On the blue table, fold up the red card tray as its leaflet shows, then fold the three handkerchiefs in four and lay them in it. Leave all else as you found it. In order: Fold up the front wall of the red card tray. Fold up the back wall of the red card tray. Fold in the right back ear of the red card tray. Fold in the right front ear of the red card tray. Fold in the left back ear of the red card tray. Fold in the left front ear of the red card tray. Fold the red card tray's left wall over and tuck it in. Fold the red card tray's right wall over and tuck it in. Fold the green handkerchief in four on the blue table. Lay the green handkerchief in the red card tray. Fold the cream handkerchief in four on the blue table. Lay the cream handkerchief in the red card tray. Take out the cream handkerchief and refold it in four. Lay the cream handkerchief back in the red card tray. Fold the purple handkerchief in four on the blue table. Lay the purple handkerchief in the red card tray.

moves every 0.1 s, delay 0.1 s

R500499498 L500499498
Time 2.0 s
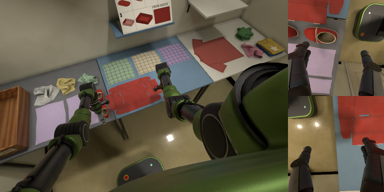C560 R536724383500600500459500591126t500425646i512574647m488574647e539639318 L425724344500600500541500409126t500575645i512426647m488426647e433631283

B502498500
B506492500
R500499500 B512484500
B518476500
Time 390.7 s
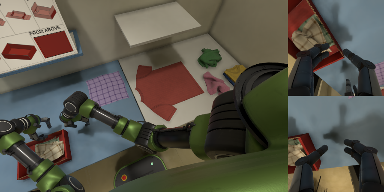C560 R412684313500600500595500532040t500471645i512528646m488528646e507645285 L368684301500600500516500599034t500526645i512475647m488475646e432653233

L503501480500480500500
L503503480500480500500
L503504481500480500500
L503506482500479500500
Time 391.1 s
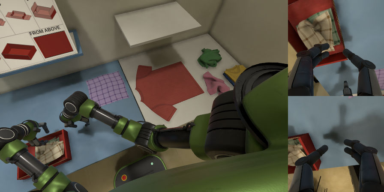C560 R412684313500600500595500532040t500471645i512528646m488528646e506645285 L369684295500600500491500600034t500526645i512475647m488475646e438654228

L503507483500479501500
L503508483500480501500
L503508483500480501500
L503510484500481500500
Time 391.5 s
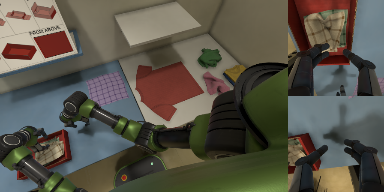C560 R412684313500600500595500532040t500471645i512528646m488528646e506645285 L369687289500600500466500594034t500526645i512475647m488475646e444655223

L502513487500484500500
L501516490500488500500
L501516493499492500500
L501513496499495500500
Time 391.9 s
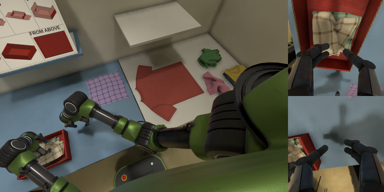C560 R412684313500600500595500532040t500471645i512528646m488528646e506644285 L369691285500600501451500587034t500526645i512475647m488475646e447655221

L501507498500497501500
hold
hold
L501499499500500500500
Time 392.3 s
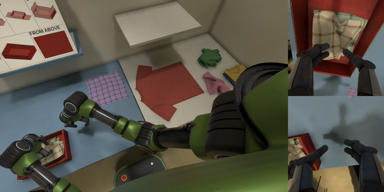C560 R412684313500600500595500532040t500471645i512528646m488528646e506644285 L369695284500600500446500584034t500526645i512475647m488475646e449655220

hold
hold
L501501500
L501504499
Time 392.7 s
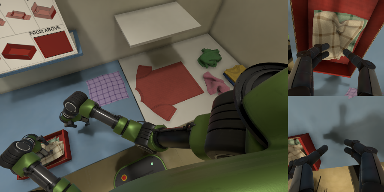C560 R412684313500600500595500532040t500471645i512528646m488528646e506644285 L369695283500600500446500584034t500526645i512475647m488475646e449655220

L501509499
L501512498
L501514498
L500514498
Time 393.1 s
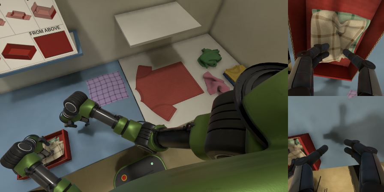C560 R412684313500600500595500532040t500471645i512528646m488528646e506644285 L369699283500600500446500584034t500526645i512475647m488475646e449655220

L501512498
L501509498
L501505499
hold
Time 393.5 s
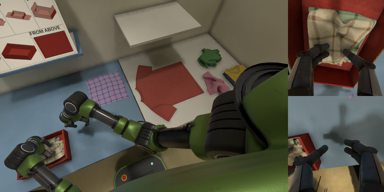C560 R412684313500600500595500532040t500471645i512528646m488528646e506644285 L369702283500600500446500584034t500526645i512475647m488476646e450655219

hold
Lm500499501
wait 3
L501500499
hold
L501501499
hold
L501501500
hold
hold
Lt500502500i500497500m500497500
Lt500512500i500487499m500487500
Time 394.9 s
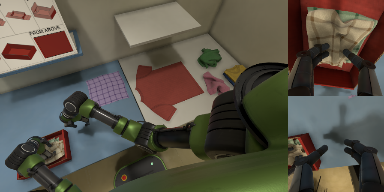C560 R411684313500600500595500532040t500471645i512528646m488528646e506644285 L369703283500600500446500584035t500527645i512475647m488475647e449655220

Lt500522500i500477499m500477499
L501500499t500521499i500477498m500476499
Lt500509500i500481499m500479499
Lt500501500i500488499m500486499
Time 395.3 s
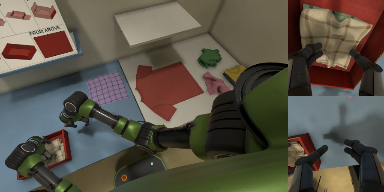C560 R411684313500600500595500532040t500471645i512528646m488528646e506644285 L369703283500600500446500584078t500547645i512452645m488453646e449655219

Lt500497500i500501500m500500501
Lt500492500i500512501m500512501
Lt500484498i500519500m500520500
L501500500t500480497i500520499m500521498
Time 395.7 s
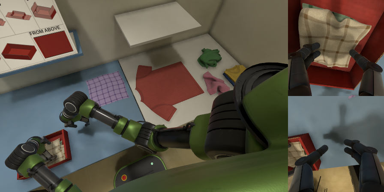C560 R411684313500600500595500532040t500471645i512528646m488528646e506644285 L369703283500600500446500584063t500539645i512458646m488458646e449655219

L501501500t500505501i500499501m500499501
hold
Lm500489501
Lt500506500i500494500m500491500
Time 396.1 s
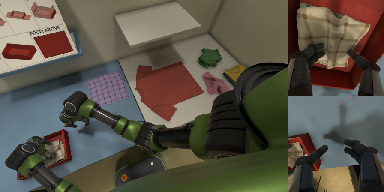C560 R412684313500600500595500532040t500471645i512528646m488528646e506644285 L369703283500600500446500584062t500541646i512460647m488462647e450655219

Lm500493500
Li500497500m500494500
hold
L501501499i500498500
hold
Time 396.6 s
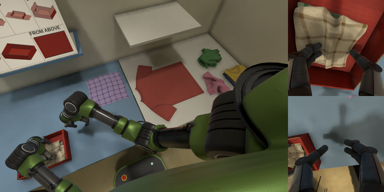C560 R412684313500600500595500532040t500471645i512528646m488528646e506644285 L369704283500600500446500584071t500544646i512456647m488455646e450655219

L501500499
Lm500499501
hold
Li500499500
Lm500499500
Li500500499
Lm500499500
Lm500500501
Li500500501m500500501
Lm500501500
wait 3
L501499500500500500500
L501497500
L501494500
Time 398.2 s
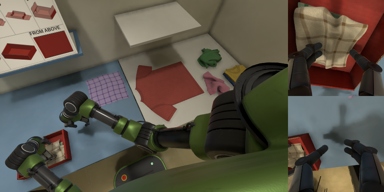C560 R411684313500600500595500532040t500471645i512528646m488528646e506644285 L369704283501600500446501584070t500544646i512457647m488457647e449655220

L502489500501500501500
L502484499
L502479499
L501476499
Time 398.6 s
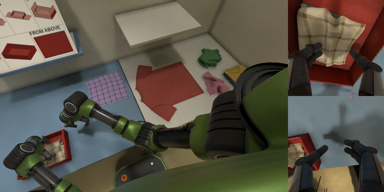C560 R412684313500600500595500532040t500471645i512528646m488528646e506644285 L369700283500600500446500584070t500544646i512457647m488457647e450655219

L502475501500501500500
L503476503500502500500
L505477507500505500500
L506479510500507500500
